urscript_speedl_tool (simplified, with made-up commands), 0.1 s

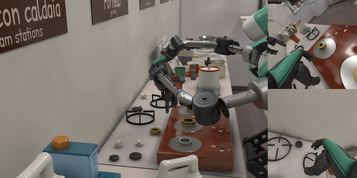R 119 456 1653, 0 100 0, -78 0 62, 71, tips 15 3 124, 24 90 125, 6 90 125, -10 41 66, -21 39 59. L 158 543 1442, 1 100 1, -48 1 -88, 63, tips 16 -7 124, 24 -85 125, 7 -86 125, -10 -42 63, -22 -40 57. Base. Camera 644, -1 29 96, 100 3 0

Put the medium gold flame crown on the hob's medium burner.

right: speedl(in_tool([0.000, 0.000, 0.000, 0.00, 0.00, 0.00]), a=5)
right: rq_move(65)
right: set_thumb([0.000, 0.000, 0.000])
right: set_index([0.000, 0.000, 0.000])
right: set_middle([0.000, 0.000, 0.000])
right: set_ring([0.000, 0.000, 0.000])
right: set_little([0.000, 0.000, 0.000])
left: speedl(in_tool([-0.094, 0.211, 0.059, 0.00, 0.00, 0.00]), a=5)
left: rq_move(86)
left: set_thumb([-0.011, -0.009, 0.000])
left: set_index([0.000, 0.000, 0.000])
left: set_middle([0.000, 0.000, 0.000])
left: set_ring([0.000, 0.000, 0.000])
left: set_little([0.000, 0.000, 0.000])
set_base([0.000, 0.000, 0.00])
